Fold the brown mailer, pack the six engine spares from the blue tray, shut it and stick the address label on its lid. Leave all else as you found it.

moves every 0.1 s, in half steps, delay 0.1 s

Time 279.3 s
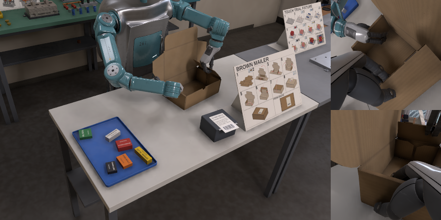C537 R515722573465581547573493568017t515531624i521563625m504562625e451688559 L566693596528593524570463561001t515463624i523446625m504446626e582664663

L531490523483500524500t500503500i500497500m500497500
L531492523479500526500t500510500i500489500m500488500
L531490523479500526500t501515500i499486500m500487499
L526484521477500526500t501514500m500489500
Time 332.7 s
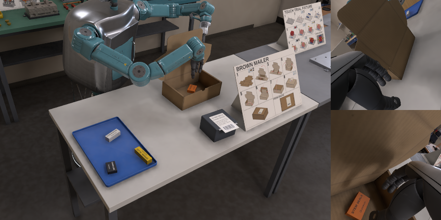C537 R546698591501600500542500591045t516518624i521575625m504580625e479676543 L558691654498598482509518598036t515479625i521428626m504428625e517670733

R446494415501516502500t499494501i500506501m500501501
R443498410500516500500
R451500421500514500500t500497500
R473502457501508502500
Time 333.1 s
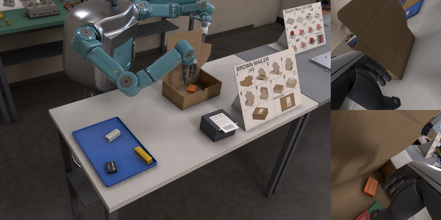C537 R534696571501600500553499585049t515515625i521579625m504579625e465681525 L558691654498598482509518598036t515479625i521428626m504428625e517670733

hold
hold
hold
hold
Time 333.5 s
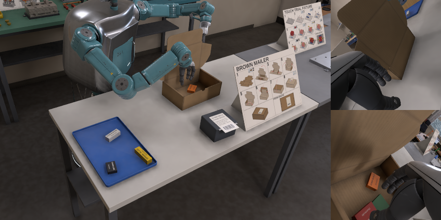C537 R533697570500600500554499584049t515515624i521579625m504579625e464682524 L558691654498598483509518598036t515479625i521428626m504428625e517670733

R480500467500506500500
R459500433500512500500
R450500418500514500500
R450500420498514501500
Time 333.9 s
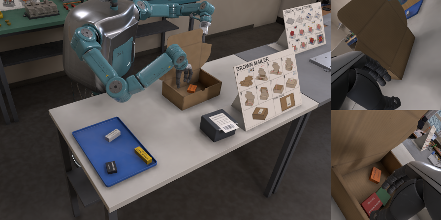C537 R527696560501600500559499581049t515515624i521579625m504579625e459683519 L558691654498598482509518598036t515479625i521428626m504428625e517670733

R447500417499514503500
R443500410501516502500
R442500406500518500500
R443500408500518500500
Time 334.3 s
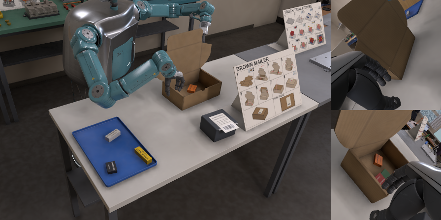C537 R514696539501600500569499572049t515515624i521579625m504579625e439683508 L558691654498598482509518598036t515479625i521428626m504428625e517670733

R441502409501516502500
R443502408499516503500
R443500408498516501500
R443500408500518500500
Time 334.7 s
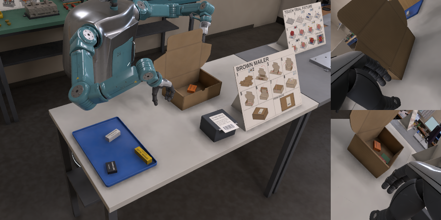C537 R501697519500600500577500563049t515515624i521579625m504579625e421680502 L558691654498598482509518598036t515479625i521428626m504428625e517670733

R442500406500518500500
R442500406498516501500
R443500408499516503500
R443500408501518502500
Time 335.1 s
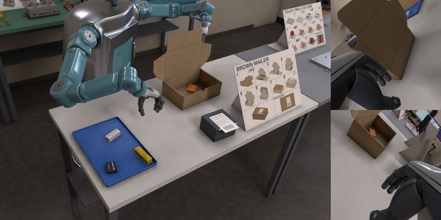C537 R490696502501600500584500554049t515515624i521579625m504579625e409676500 L558691654498598482509518598036t515479625i521428626m504428625e517670733

R443500408500518500500
R441500409498518501500
R441500409498516501500e462464500
R443500408500516500500e475468499
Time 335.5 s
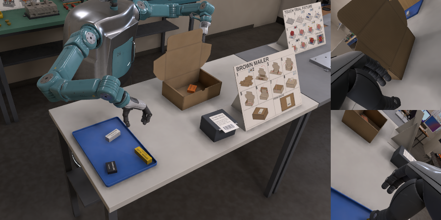C537 R477697482500600500590500543049t515515624i521579625m504579625e398670500 L558691654498598482509518598036t515479625i521428626m504428625e517670733

R443504408500516500500
R444510411498516501500
R450522420498512501500
R458536431499508503500
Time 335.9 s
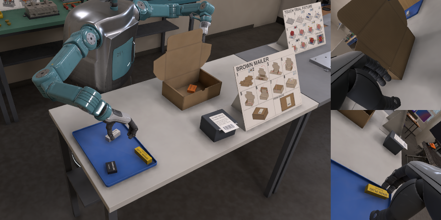C537 R465698462501600500595499532049t515515624i521579625m504579625e394665500 L558691654498598483509518598036t515479625i521428626m504428625e517670733

R463552440
R469556448
R481538469
hold
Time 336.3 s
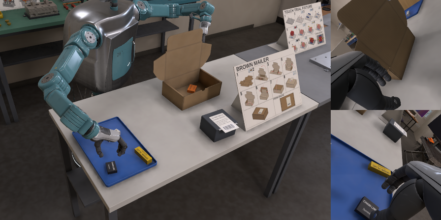C537 R457708450500600501595499530049t515515624i521579625m504579625e401669499 L558691654498598483509517598036t515479625i521428626m504428625e517670733

hold
hold
hold
hold
R502500499
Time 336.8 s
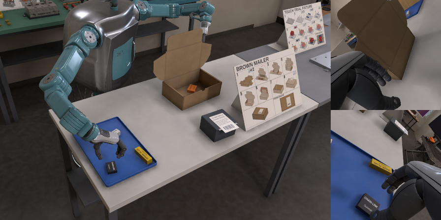C537 R457709450500600500595500530049t515515624i521579625m504579625e401669499 L558691654498598483509517598036t515479625i521428626m504428625e517670733

R501500497
hold
hold
hold
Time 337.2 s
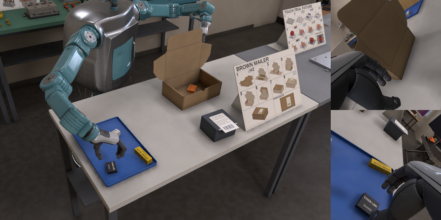C537 R457709449500600500595500530049t515515624i521579625m504579625e401669499 L558691654498598483509518598036t515479625i521428626m504428625e517670733

R502528495
R505556491500502500500
R505558493
R500542496
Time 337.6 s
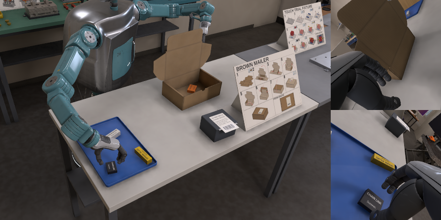C537 R458716448500600500596500529049t515515624i521579625m504579625e403672500 L558691654498598483509518598036t515479625i521428626m504428625e517670733

R499534498
R500532500
R500520500
R500506500
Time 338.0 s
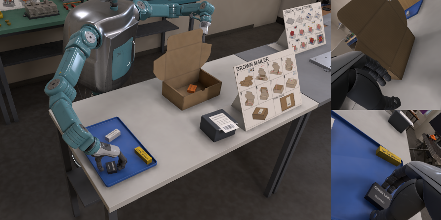C537 R458723448500600500596500529049t515515624i521579625m504579625e404675500 L558691654498598483509518598036t515479625i521428626m504428625e517670733

hold
Rt500503500i500497500m500497500
Rt500509500i500492500m500492500
Rt500512500i500488500m500488500
Rt500511500i500488500m500488500
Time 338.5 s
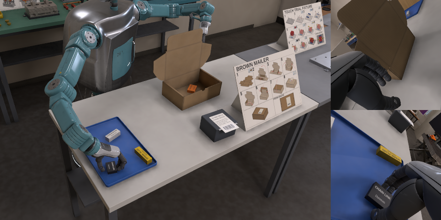C537 R458723448500600500596500529039t515520624i521574625m504574625e404675500 L558691654498598483509518598036t515479625i521428626m504428625e517670733

Rt500501500i500498500m500499500
Rt501506498i500497499m500500499
Rt501514496i500493497m500498498
Rt502518495i499490497m500495498
Rt501516496i499489497
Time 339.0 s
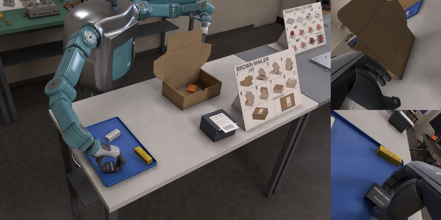C537 R458723448500600500596500529032t515524624i521570625m504571625e404675500 L558691654498598483509518598036t515479625i521428626m504428625e517670733

Rt501517496i499487497m500493498
hold
hold
R503474501i500488497
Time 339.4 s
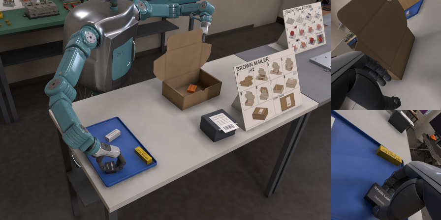C537 R458723448500600500596500529031t515524624i521570625m504570625e404675500 L558691654498598483509518598036t515479625i521428626m504428625e517670733

R504446503
R506426513
R510418522
R516418534
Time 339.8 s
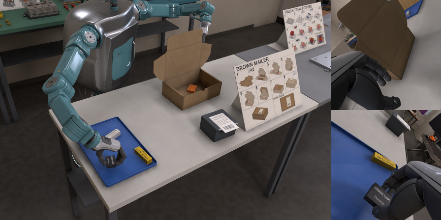C537 R459712450500600500596501529031t515524624i521570625m504570625e401670500 L558691654498598483509517598036t515479625i521428626m504428625e517670733

R524422546502496499500e474470501
R532446562502490499500
R539468577500486500500
R547488588502484499500
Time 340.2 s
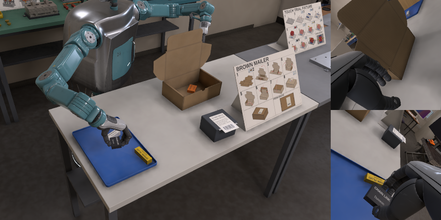C537 R465698461499600500594501533031t515524624i521570625m504570625e396666500 L558691654498598483509518598036t515479625i521428626m504428625e517670733

R549496594501482497500
R550500596501480497500
R550500596502480499500
R552500595502480499500
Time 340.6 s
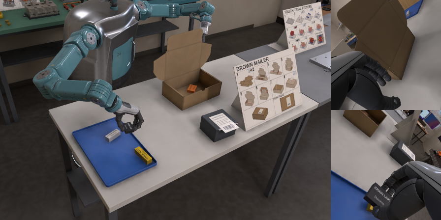C537 R475697481500600499589500546031t515524624i521570625m504570625e397668500 L558691654498598483509517598036t515479625i521428626m504428625e517670733

R550500596502480499500
R550502596502480499500
R550500596502480499500
R550500596500480500500
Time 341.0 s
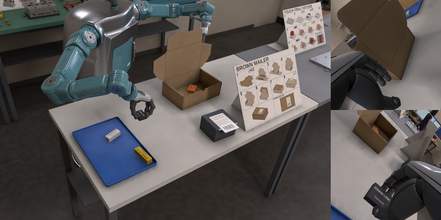C537 R486697502500600500581500558031t515524624i521570625m504570625e406675500 L558691654498598483509517598036t515479625i521428626m504428625e517670733

R550500596500482500500
R550500596502482499500
R550500596502480499500
R550500596502480499500
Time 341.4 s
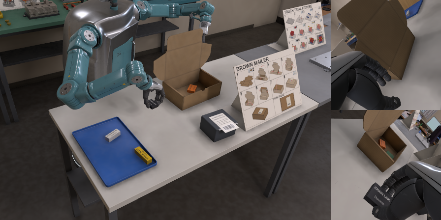C537 R497697523500600500572500569031t515524624i521570625m504570625e421681502 L558691654498598483509517598036t515479625i521428626m504428625e517670733

R550500596500480500500
R550500596499482498500
R550500596501482497500
R548500597502480499500
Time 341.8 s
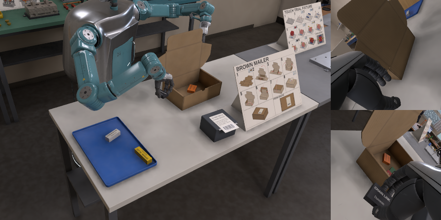C537 R508697543500600499561500579031t515524624i521570625m504570625e439685508 L558691654498598483509517598036t515479625i521428626m504428625e517670733

R550500596500480500500
R550500596500480500500
R550498596502482499500
R550498596502482499500
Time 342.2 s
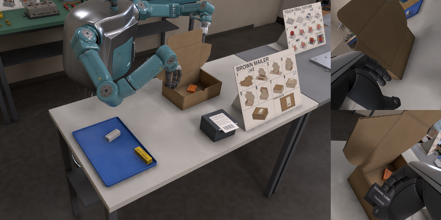C537 R519697564499600500549501587031t515524624i521570625m504570625e457685519 L558691654498598483509517598036t515479625i521428626m504428625e517670733

R545500589501482497500
R527500556499488498500
R509500520
hold
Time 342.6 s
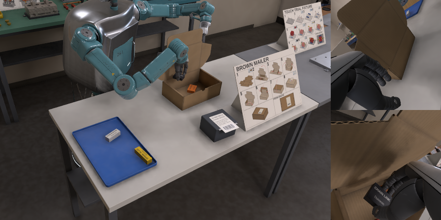C537 R527697579500600500540501592031t515524624i521570625m504570625e466683527 L558691654498598483509517598036t515479625i521428626m504428625e517670733

hold
R502536499502500499500
R505572502
R504590500
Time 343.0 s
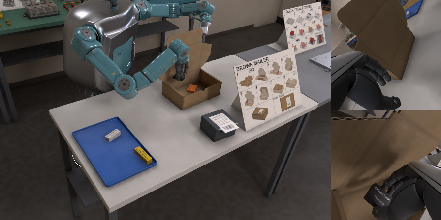C537 R527699579500600500539500592031t515524624i521570625m504570625e465685527 L558691654498598483509518598036t515479625i521428626m504428625e517670733

R502588499
R500572500
R500554500
R500540500
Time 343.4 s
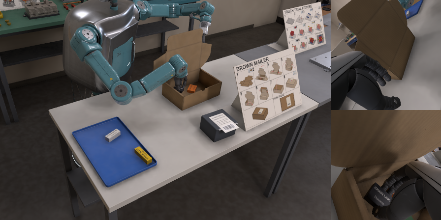C537 R528719579500600500539500592031t515524624i521570625m504570625e460694528 L558691654498598483509517598036t515479625i521428626m504428625e517670733

R498530501t501513497i499491498m501495499
R498516501t500504499i500497499m500498499
Rt500499500i500501500m500501500
Rt500499500i500501500
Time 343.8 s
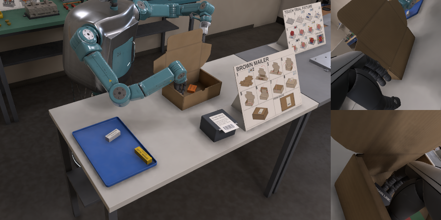C537 R527724580500600500539500592032t515524624i521570625m504570625e459696529 L558691654498598483509518598036t515479625i521428626m504428625e517670733

Rt500498500i500502500m500502500
Rt500497500i500502500m500502500
Rt500493500i500506500m500506500
Rt500491500i500508500m500508500
Rt500491500i500508500m500508500
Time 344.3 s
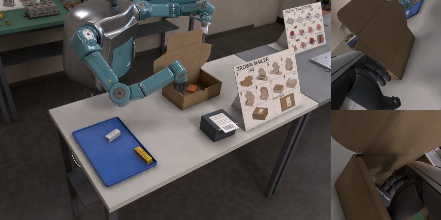C537 R527724580500600500539500592041t515519624i521575625m504575625e459696529 L558691654498598483509518598036t515479625i521428626m504428625e517670733

Ri500506500
Rt501496500
Rt501498501
Rt501502500i500500501
Rt501510500i500495500m500498500
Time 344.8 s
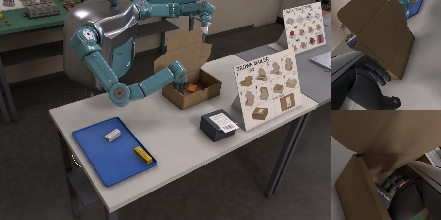C537 R527724580500600500539500592054t515512624i521582625m504581625e459696529 L558691654498598483509518598036t515479625i521428626m504428625e517670733

Rt501517498i500490499m500495499
R500496500t501519497i500487498m500494499
R500464500t500511498m500494499
R502426499t500502500i500496500m500497500
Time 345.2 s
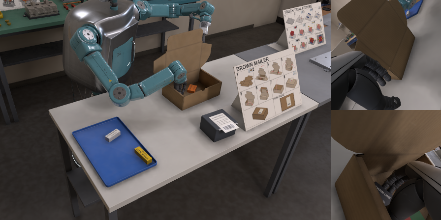C537 R527723579500600500539500592033t516527623i521574625m504576624e459696529 L558691654498598483509517598036t515479625i521428626m504428625e517670733

R500410500t500494502i500501501m500501501
R497410499t500495501i500502501
R491420491t500500499i500501500m500501500
R480436476500502500500t500498499i500503499m500502499
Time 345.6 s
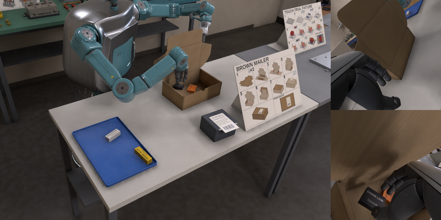C537 R527704579501600500539500592038t515522624i521575625m504576625e463689527 L558691654498598483509518598036t515479625i521428626m504428625e517670733

R461458452500506500500t500490500i500509500m500508500
R444480434501508502500t500483501i500514500m500514500e445494446
R433494421501508502500t500480501i500517501m500517501
R429498416500508500500i500511500m500511500
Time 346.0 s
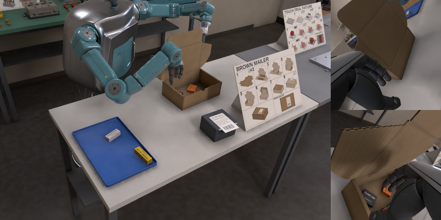C537 R518696568500600500543499590061t515511624i521586625m504587625e458685520 L558691654498598482509518598036t515479625i521428626m504428625e517670733

R426502416498508501500
R428502415499508503500t500497500m500501500
R428500415501508502500
R428500415501508502500
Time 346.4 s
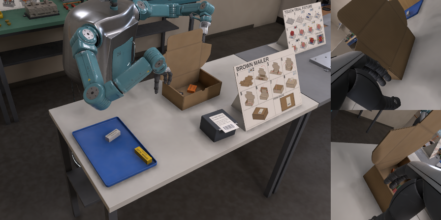C537 R500696548501600500550499587080t515499624i521594625m504595625e433685506 L558691654498598482509518598036t515479625i521428626m504428625e517670733

R426500416501508502500
R428502415499508503500
R428502415498508501500
R428500415500508500500
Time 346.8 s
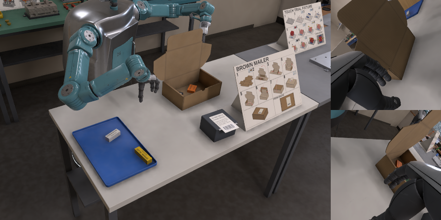C537 R486696532500600500554500584080t515499624i521594625m504595625e416681502 L558691654498598482509518598036t515479625i521428626m504428625e517670733

R426500416501508502500
R430502418501508502500e398406500
R446502437498506501500e424396503
R463500456e469496508
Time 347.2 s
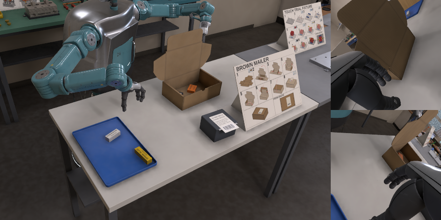C537 R471697514501600501559499580080t515499624i521594625m504595625e393666501 L558691654498598482509518598036t515479625i521428626m504428625e517670733

R468502462498504501500e497570512
R465508459501506502500
R459516455
R453532449499502503500e481534516
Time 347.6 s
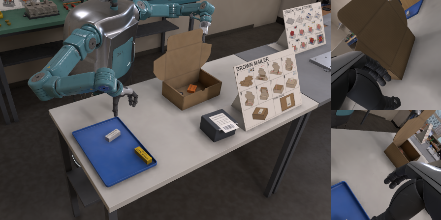C537 R463698504501600501561499579080t515499624i521594625m504595625e387673504 L558691654498598482509518598036t515479625i521428626m504428625e517670733

R454548445499502503500e480534518
R454558446e484534519
R467548463e489524514
R484524485
